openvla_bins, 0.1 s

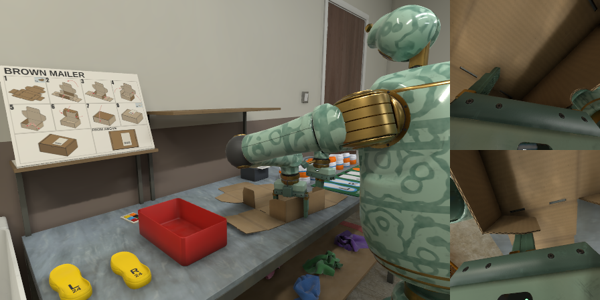R 394 188 1103, -3 99 12, -56 -12 82, 0. L 249 234 993, 8 98 21, 87 4 -49, 99. Base. Camera 422, -2 -99 -17

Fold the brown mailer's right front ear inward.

118 130 120 123 127 134 0 128 128 128 128 128 128 231 128 128 128
